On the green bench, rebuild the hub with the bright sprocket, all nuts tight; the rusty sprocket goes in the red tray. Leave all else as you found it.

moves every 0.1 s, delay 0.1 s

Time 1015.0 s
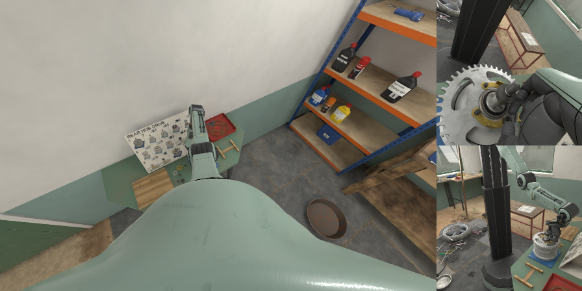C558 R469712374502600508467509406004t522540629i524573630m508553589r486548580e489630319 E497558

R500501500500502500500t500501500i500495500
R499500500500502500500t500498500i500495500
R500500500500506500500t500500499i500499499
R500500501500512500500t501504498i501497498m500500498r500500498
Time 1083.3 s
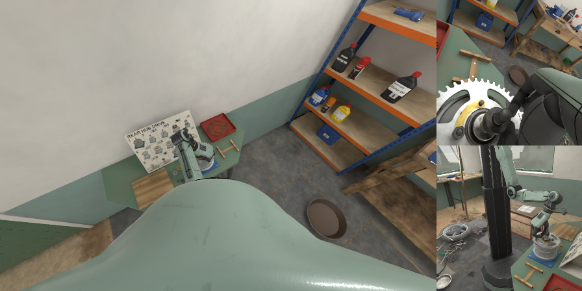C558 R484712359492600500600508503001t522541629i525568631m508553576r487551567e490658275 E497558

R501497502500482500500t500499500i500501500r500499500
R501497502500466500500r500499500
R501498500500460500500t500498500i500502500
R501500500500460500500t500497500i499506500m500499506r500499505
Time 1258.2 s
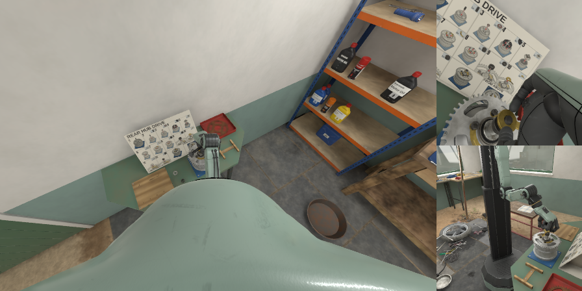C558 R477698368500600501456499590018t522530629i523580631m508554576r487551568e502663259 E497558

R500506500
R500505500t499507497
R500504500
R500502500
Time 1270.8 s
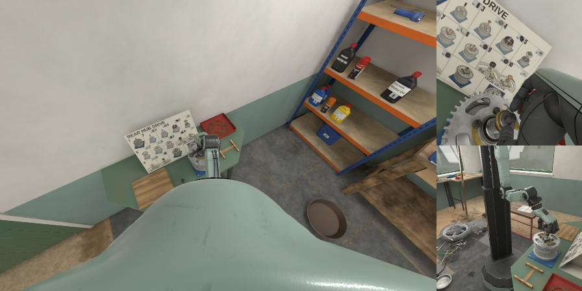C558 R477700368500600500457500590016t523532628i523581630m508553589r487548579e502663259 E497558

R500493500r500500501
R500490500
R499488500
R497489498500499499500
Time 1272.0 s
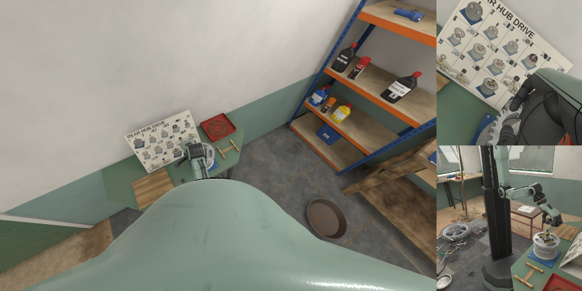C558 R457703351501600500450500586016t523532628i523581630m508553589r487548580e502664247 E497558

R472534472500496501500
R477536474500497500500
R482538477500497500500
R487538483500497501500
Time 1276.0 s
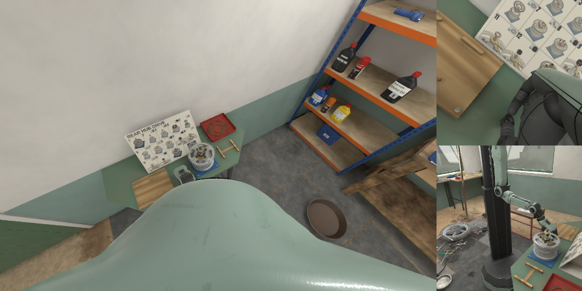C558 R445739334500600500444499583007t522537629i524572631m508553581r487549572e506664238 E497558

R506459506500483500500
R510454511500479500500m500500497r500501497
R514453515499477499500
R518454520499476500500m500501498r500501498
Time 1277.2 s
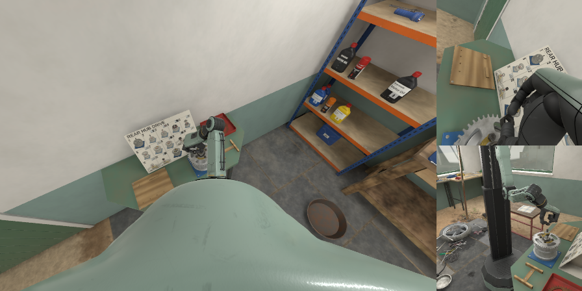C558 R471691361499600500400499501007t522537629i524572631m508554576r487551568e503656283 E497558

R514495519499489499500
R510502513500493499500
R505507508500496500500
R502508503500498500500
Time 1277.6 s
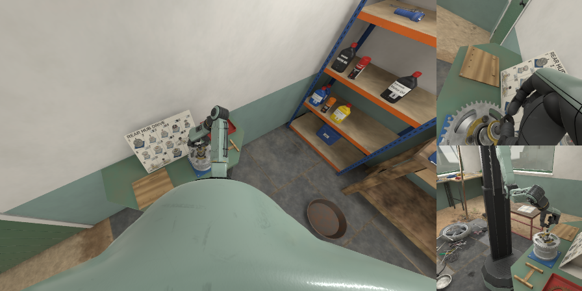C558 R476691367500600499401500488007t522537629i524572631m508554576r487551568e504652292 E497558

R501506501
hold
R500501500
hold
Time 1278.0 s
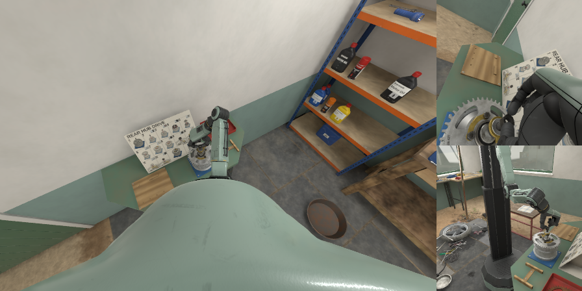C558 R476693368500600499401500488007t522537629i524572631m508554576r487551568e504651293 E497558

hold
R500502499
R500503499
R500504499501500500500
R500504500
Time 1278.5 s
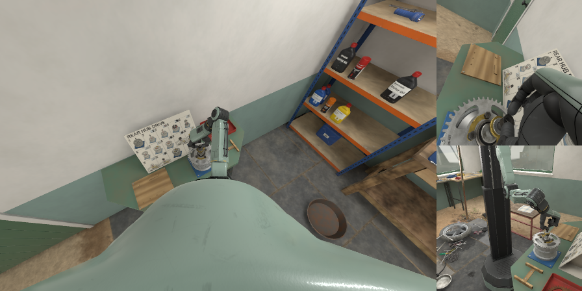C558 R476694367500600500401500488007t522537629i524572631m508554576r487551568e504652292 E497558

R500504500
R500503500
R500503500
R500502500500503500500
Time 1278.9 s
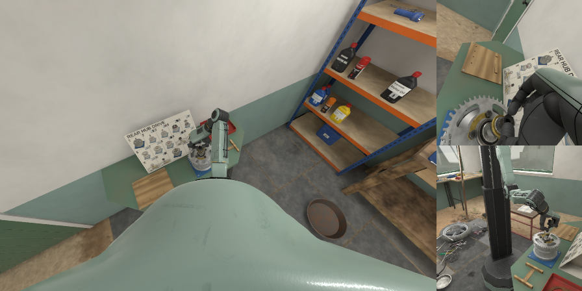C558 R476696367500600500401500488007t522537629i524572631m508554576r487551568e504652291 E497558

R500501501500520500500
R501501501500537500500
R501501501500544500500
R501501501500544500500
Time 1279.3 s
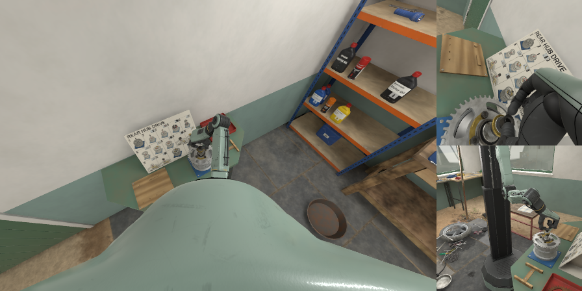C558 R476696368500600500406500533007t522537629i524572631m508554576r487551568e504658279 E497558

R502501501500541500500
R502501501501539500500
R502501500501537500500
R502500500501534500500
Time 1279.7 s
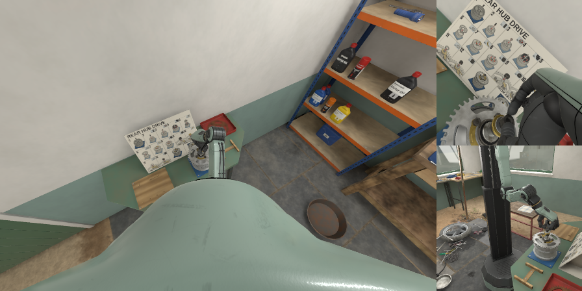C558 R477696368500600500441500581007t522537629i524572631m508554576r487551568e502662264 E497558

R502500500500532500500
R502501500500532500500
R502501500500532499500
R502500500500531499500
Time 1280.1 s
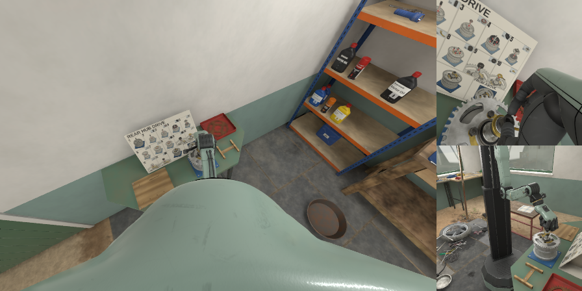C558 R477696368500600500486500599007t522537629i524572631m508554576r487551568e501663258 E497558

R502501500500531500500
R502501500500532500500
R501501499500533500500
R501501499500533500500
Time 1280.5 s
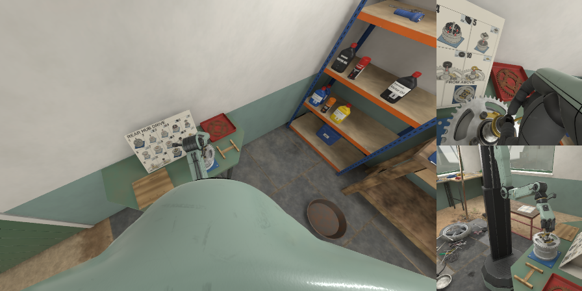C558 R477696368500600500534500594007t522537629i524572631m508554576r487551568e498663260 E497558

R501501500500535499500
R501501499500537499500
R501501499499539500500
R501501499499542501500
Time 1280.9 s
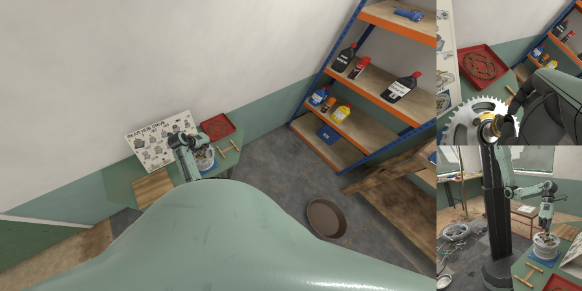C558 R477696367500600500579500561007t522537629i524572631m508554576r487551568e491660270 E497558

R500500499499539500500t502510496i501491496
R500500499499523499500
R500500500500508500500
hold
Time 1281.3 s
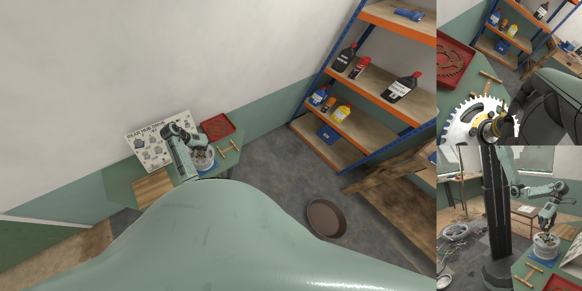C558 R477696367500600500596500527007t522537629i524572631m508554576r487551568e486656278 E497558

hold
R500500500499498500500t501507497i501494497
Rt500502499i500498499
R500500500500497500500t499500500i500501500
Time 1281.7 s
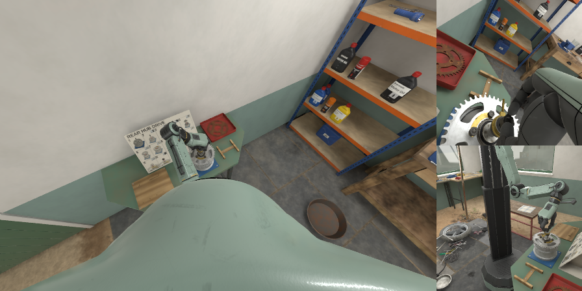C558 R477696367500600500596500528007t523537629i524572631m508554576r487551568e486656278 E497558

R500500500500493500500t500499500
R501501500500479500500t500498500i500502500
R501501500500464500500t500497500i500503500m500499502r500499502
R501500500500459500500t499496500i499506500m500499506r500498505
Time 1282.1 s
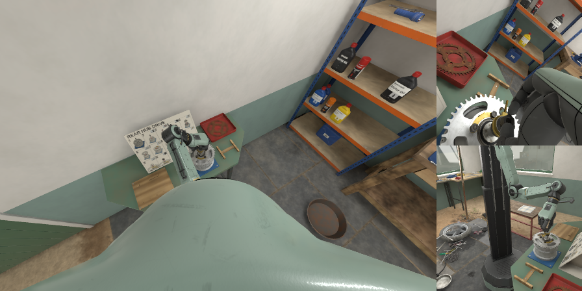C558 R477696367500600499582500557010t523535629i524574631m508554576r487551568e490659271 E497558

R501500500501460501500m500499506r500498505
R500500501501462501500t500500499m500500507r500499506
R500500501501464500500t500501500m500500506r500499506
R500500501501466500500m500500506r500499505
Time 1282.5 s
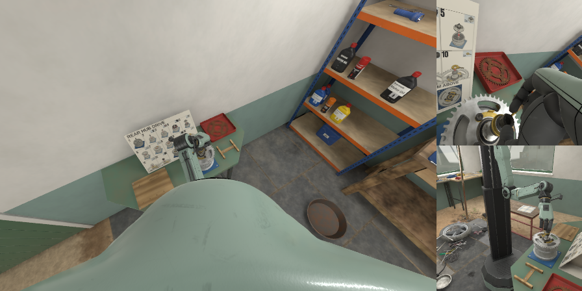C558 R477696367501600499538500593014t522533629i523579631m508553585r487549576e497662260 E497558

R500500501501467501500t500501500r500500503
R500500500500468501500m500500502r500500502
R500500500500469501500m500500501
R500500501500470501500
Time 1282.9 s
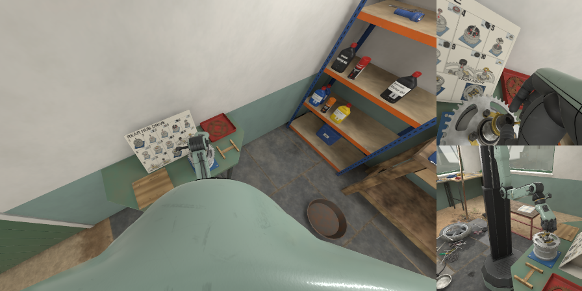C558 R477696368501600499489501599013t522534629i523579631m508553589r487548579e500663257 E497558

R500500501500469501500i500499499
R499500501500469501500
R500500501500469500500
R500501501500467500500
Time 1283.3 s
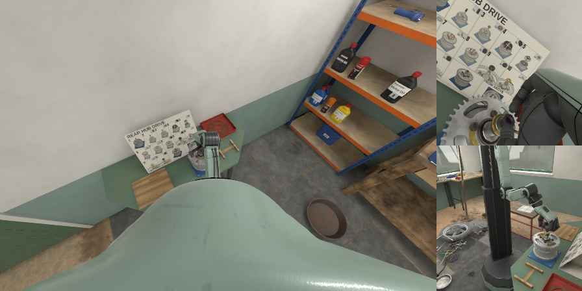C558 R477696368501600500445500583012t522534629i523579630m508552589r487548579e502662263 E497558

R500500501500465500500
R500500500500463500500
R499500500499461500500
R499500500499458500500
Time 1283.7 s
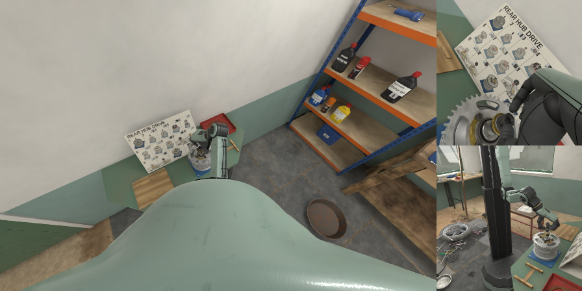C558 R477696368501600501409500541012t522534629i523579630m508552589r487548579e504659276 E497558

R499500500499456500500
R499501500499455500500
R499500500499460500500
R499499500499477500500
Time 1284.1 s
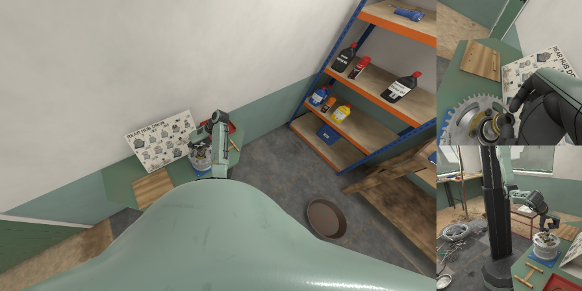C558 R476697368500600501403500477012t522534629i523579630m508552589r487548579e504651294 E497558

hold
hold
hold
hold
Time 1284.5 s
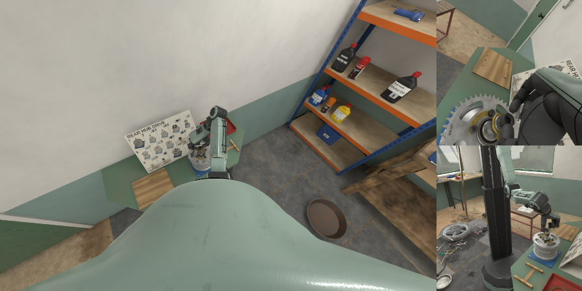C558 R476696368500600500404500471012t522534629i523579630m508552589r487548579e503649297 E497558

hold
R500501501
hold
R501500500
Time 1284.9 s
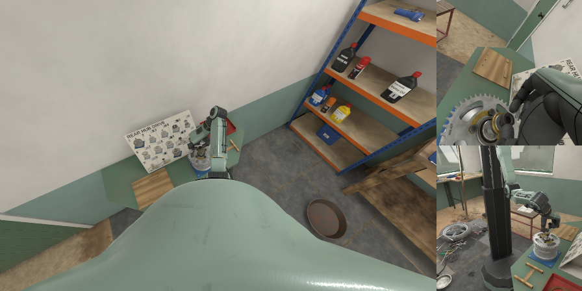C558 R476697368500600500404500471012t522534629i523579630m508552589r487548579e503649296 E497558

hold
hold
R500500500500501500500
R500500500500502500500t500504500i500496500
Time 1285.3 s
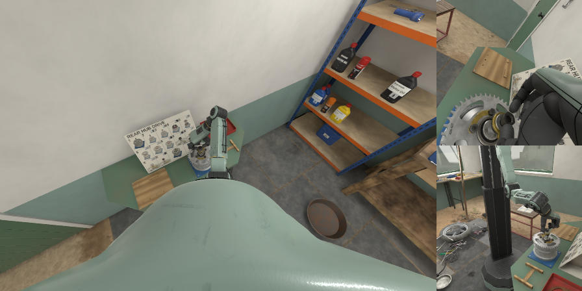C558 R476697368500600500404500472012t522534629i523579630m508552589r487548579e503649296 E497558

R500500500500502500500
R500500499500502500500t500504500i501495500
R500500500500504500500i501495500
R500500500500509500500t500498500i500499500
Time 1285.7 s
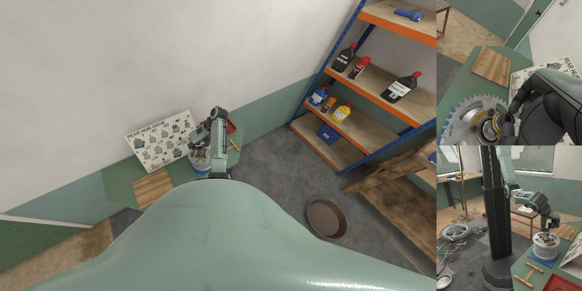C558 R476697368500600500403500476007t522538629i524574631m508552589r487548579e504650295 E497558

R501500500500523500500t500501498i500497498m500500498r500500498
R502501500500538500500t501502498m500500496r500500497
R502501500500544500500t501505498i501495498r500500496
R503500500500544500500i501494498m500500496r500500496
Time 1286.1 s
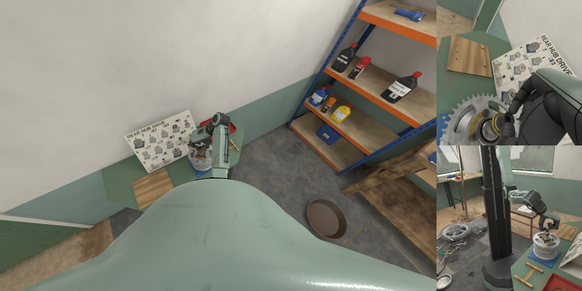C558 R477697368500600500403500525007t522537628i524574630m508553586r487548576e504657282 E497558

R502500500501542500500t501505499m500500496r500500497
R501501499501539500500t500505498i501492497m500500496r500501497
R501501499501537500500t500506498m500500496r500501497
R501501499500535500500t500507497i501491496m500500497r500501497
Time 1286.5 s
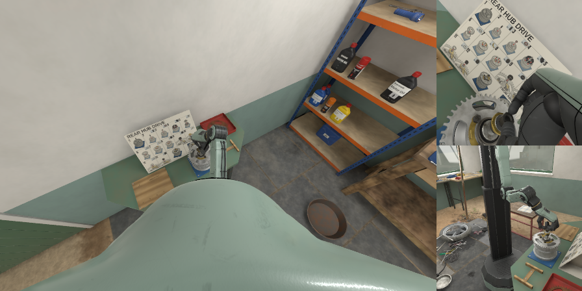C558 R477697368500600500434500575007t523537628i524574631m508553581r487549572e503662266 E497558

R501501499500532500500i502491496m500501497r500501497
R500501499500531499500
R500501499501532499500t501508497m500501497r500501498
R500501499501531499500
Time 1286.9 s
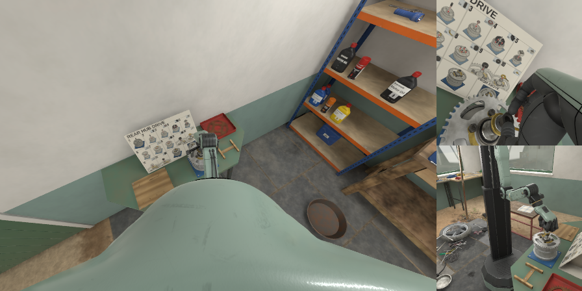C558 R478697368500600500478500598007t522537628i524573631m508554577r487550569e501663258 E497558

R500501499500531500500
R499501499500532500500t500508497i501491495r500501499
R499501499500532499500
R499501500500532499500
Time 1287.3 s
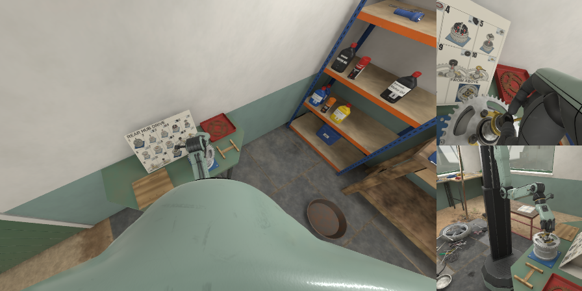C558 R478697367500600500525500597007t523537628i524573631m508554576r487552568e499663258 E497558

R499501500500533500500
R499501500499535500500
R499501500499538499500
R499502500499540499500
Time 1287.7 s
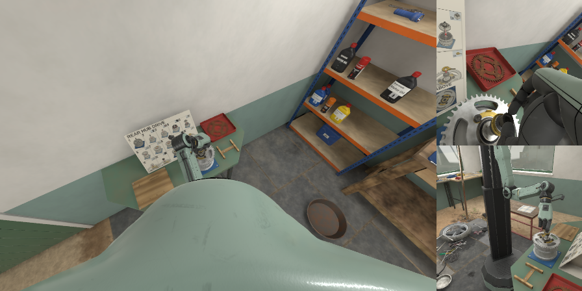C558 R478697367499600500571500570007t522537628i524573631m508554576r487552568e493661266 E497558

R499502500499542499500
R500501501499537499500
R500501501499520499500
hold
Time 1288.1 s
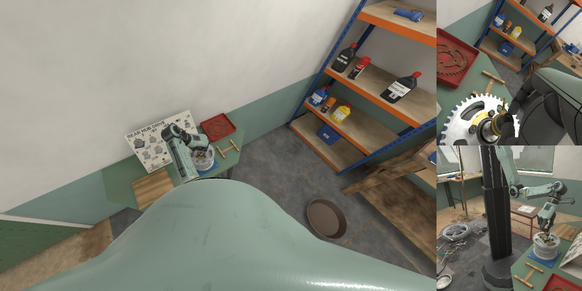C558 R478697366500600501596500528008t522537628i524573631m508554576r487552568e487657278 E497558

R501501501499501500500
hold
hold
R500500501500500500500
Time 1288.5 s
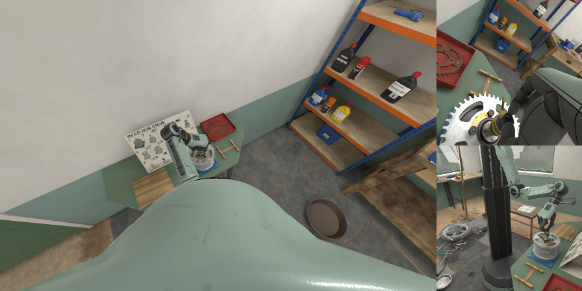C558 R477697367500600500596500527008t522537628i524573631m508554576r487552568e486657278 E497558

hold
hold
hold
R500501501499499500500t500506498i501494497
R500501501499498500500t500502499i500498499
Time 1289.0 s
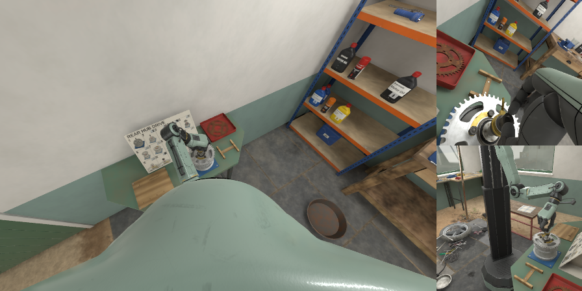C558 R477697367500600500596500527008t522537628i524573631m508554576r487552568e486657278 E497558

R500501501500497500500t500499500i500501500
R501501501500493500500
R501501501500479500500t500498500i500502500
R501501501500464500500t500498500
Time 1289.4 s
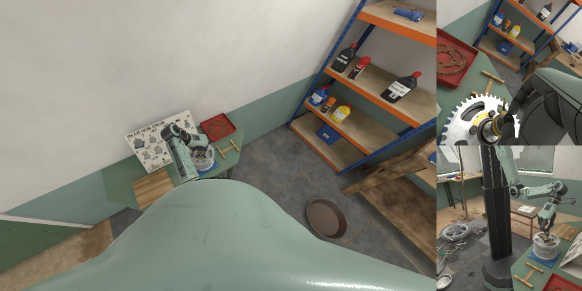C558 R477697367499600500593500537009t522536628i524574631m508554576r487552568e488658274 E497558

R502501500500459500500t500496500i499503500
R502500500500460500500
R501500501501462500500i500502500
R500500501501465500500t500500501i500502500m500499504r500499503
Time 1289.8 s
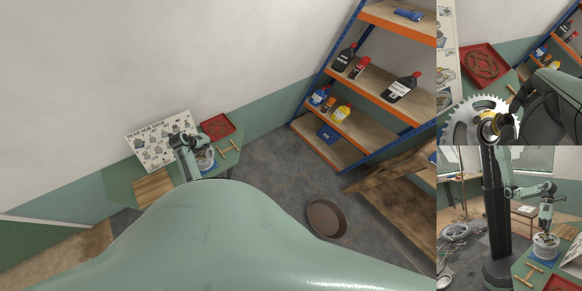C558 R478697367500600499556501583014t522532628i523577631m508554576r487552568e496662262 E497558

R499500501501467500500t500502501m500500507r500499506
R500500501501468501500m500500507r500499506
R501500501500468501500m500500507r500499507
R500499501500469500500m500499506r500499506
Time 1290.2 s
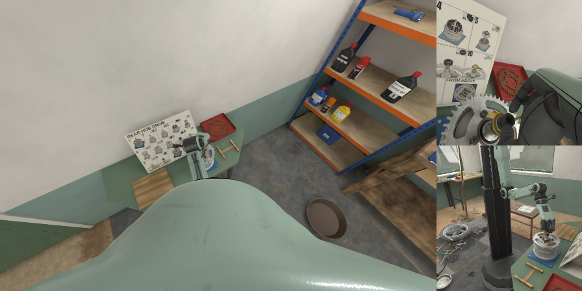C558 R478697367500600500509500600014t522533629i523578631m508553583r487550574e500663257 E497558

R499500501500469500500m500499505r500498505
R499500501500469501500
R500499501500469501500
R500500501500469501500
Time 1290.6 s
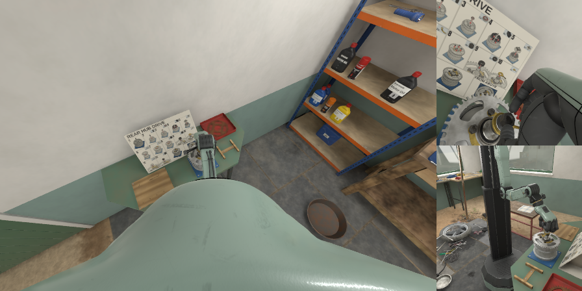C558 R477697368501600500462500592013t522534629i523579631m508552589r487548580e502663260 E497558

R500501501500468501500
R500500501500465500500
R499500501500463500500
R499500501499461500500
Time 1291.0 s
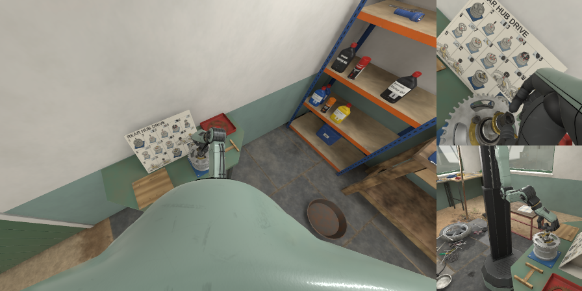C558 R477697368500600501421500561013t522534629i523579631m508552589r487548580e503660272 E497558

R499500500499458500500
R499500500499456500500
R499500500499455500500
R499499499499459500500
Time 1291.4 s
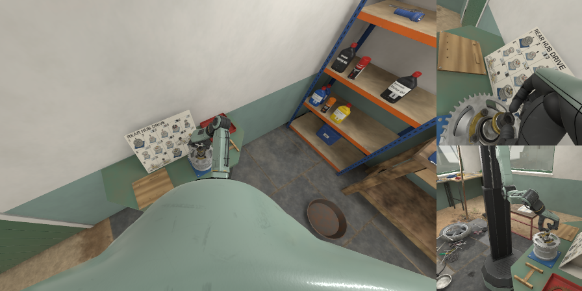C558 R476697368500600501400500501013t522534629i523579631m508552589r487548580e504653290 E497558

R499499499499475499500
hold
hold
hold
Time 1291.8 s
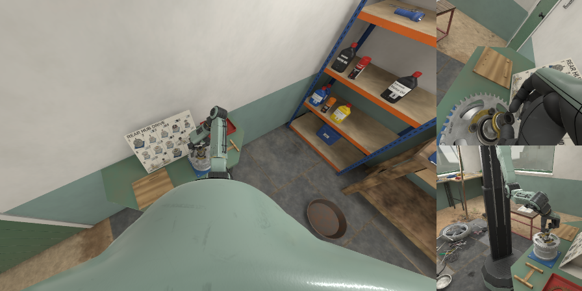C558 R476697368500600501404500470013t522534629i523579631m508552589r487548580e504649296 E497558

hold
hold
R500500500500501500500t500504500i500496500
R500500500500502500500t500505500i500495500
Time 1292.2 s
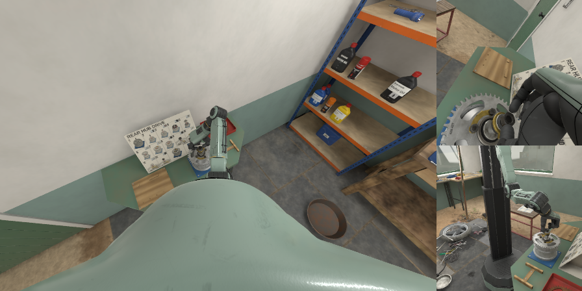C558 R476697368500600500404500471012t522534629i523578631m508552589r487548580e503649296 E497558

R500500500500502500500i500495500
R500500500500503500500i500498500
R500500500500504500500t501499499i501498499
R500500500500509500500t501502497i501495497m500500497r500501497
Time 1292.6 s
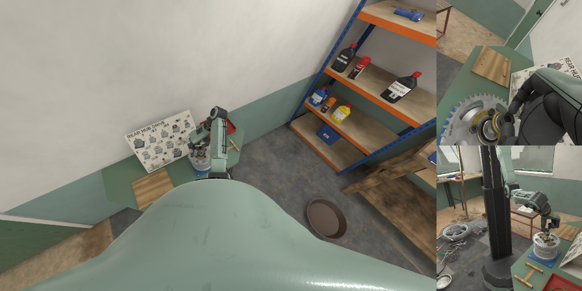C558 R476697368500600500403500475007t522538629i524575631m508552589r487548580e504650295 E497558

R501501500500523500500t501506496i501492496m500500496r500500496
R502500500500538500500i501492496
R502500500500544500500t501508498i502491497m500500496r500500497
R502500499500544500500m500500496r500500497
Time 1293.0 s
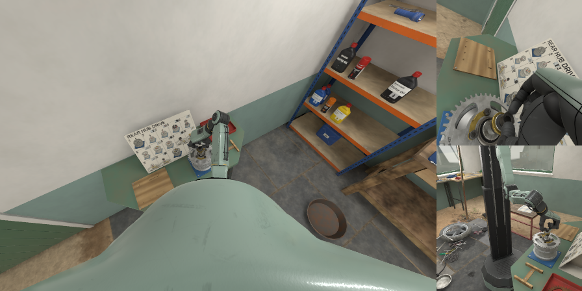C558 R477697368501600500401501516007t522538628i524574630m508552585r487548576e504656282 E497558

R502501499501542500500m500500496r500500497
R501501499501539500500i501491495m500500496r500501497
R501501499501537500500t500507497m500500496r500501497
R501501499501535500500
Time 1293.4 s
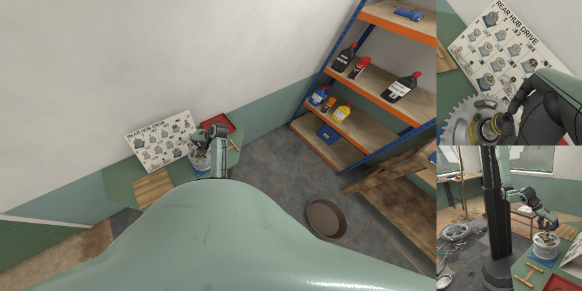C558 R477697368500600499429500571006t523538628i524574631m508552580r487549572e503662266 E497558

R501501499500532500500m500501497r500501497
R500501499500531500500
R500501499500531499500
R500501499501531499500m500501499r500502499
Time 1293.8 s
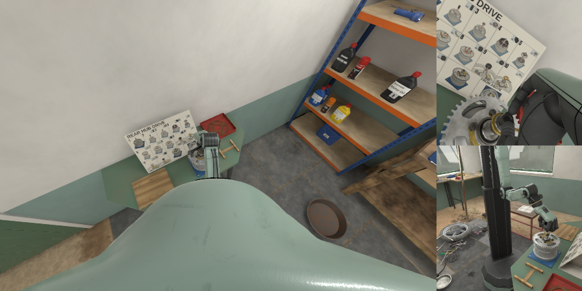C558 R478697368500600499472500596007t523538628i524574631m508553576r487550569e501663258 E497558

R500501499501531500500
R500501500500532500500
R500501500500532499500
R500501500500532499500
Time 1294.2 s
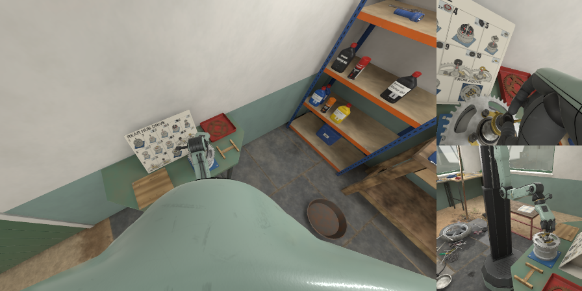C558 R478697368499600500520500598007t522537628i524573631m508554575r487552568e499663258 E497558

R500501500499533500500
R499501500499535500500
R499501500499538499500
R499501500499540499500
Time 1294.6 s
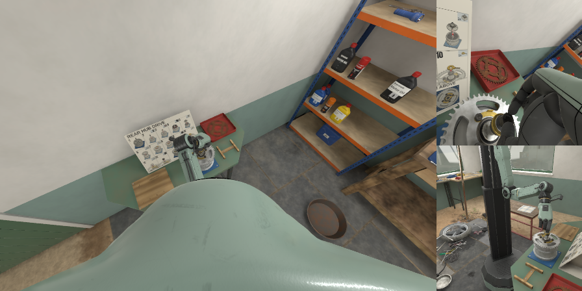C558 R478697367499600500566500575008t522537628i524573631m508554575r487552568e493661266 E497558

R499501500499542499500
R499501501499536499500
R500501501499520499500
hold
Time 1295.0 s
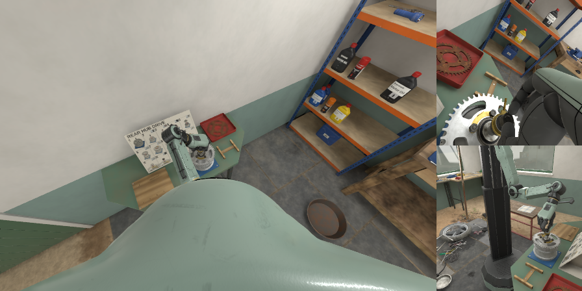C558 R478697367500600501596500529008t522537628i524573630m508554575r487552568e486657278 E497558

hold
R501500500500500500500
hold
hold
